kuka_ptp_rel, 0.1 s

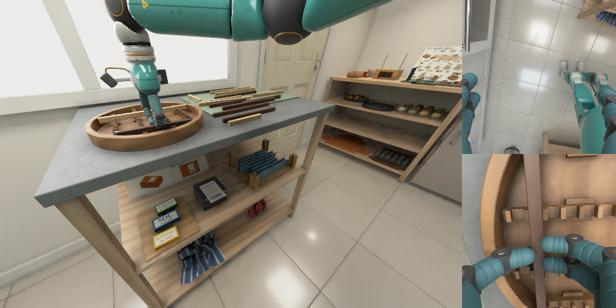R joints 76 41 -54 65 -106 94 -133, 582 -208 36, 0 1 -100, 98 -20 0, 6, tips 0 -13 130, 12 10 131, -12 10 131. L joints 61 101 -18 110 -64 114 -52, 321 403 312, 0 -1 -100, 0 -100 1, 126, tips 0 75 145, 12 -74 147, -12 -74 147. Torso joints 480. Base. Head -46 33. Camera 170 -64 195, 59 -61 -54, -72 -70 0

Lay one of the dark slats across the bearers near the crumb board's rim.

R: PTP_REL {A1 0.08, A2 -0.04, A3 0.00, A4 -0.19, A5 0.02, A6 0.02, A7 -0.13}
R: GRIP(0.0)
R: SET_thumb({thumb_x 0.0, thumb_y -3.8, thumb_z 2.6})
R: SET_index({index_x 0.0, index_y 2.1, index_z 1.5})
R: SET_middle({middle_x 0.0, middle_y 2.0, middle_z 1.2})
